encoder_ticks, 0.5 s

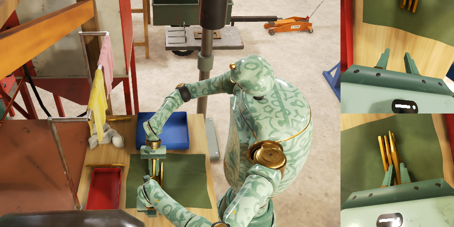R joints 67 23 -75 93 99 -79 -5, 470 18 30, -1 50 -86, 100 0 -1, 17. L joints 93 59 -97 106 120 -82 -21, 463 248 79, -1 -26 -97, -100 0 1, 40. Torso joints 329. Base. Camera 403 972 1235, -1 -75 -66, -100 1 0
2811,2310,1200,3106,3169,1151,1995,17,3110,2714,940,3252,3412,1109,1808,40,329,0,0,2048

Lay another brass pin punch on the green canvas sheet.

2812,2308,1200,3105,3170,1151,1995,32,3109,2714,940,3252,3412,1110,1808,40,329,0,0,2048
